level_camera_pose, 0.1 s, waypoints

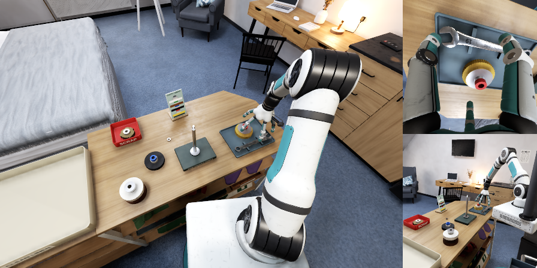R 304 736 591, -10 99 2, -96 -10 27, 158, tips 0 -90 147, 85 -27 147, 53 73 147, -53 73 147, -86 -28 147. Base. Head -5 54. Camera 821, 0 81 59, 100 0 0
R576684398490599502404490527158t500500500i500500500m500500500r500500500l500500500 B500500500 E500500

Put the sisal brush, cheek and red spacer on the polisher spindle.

R577686398491600502404490527158l501501500 E501500
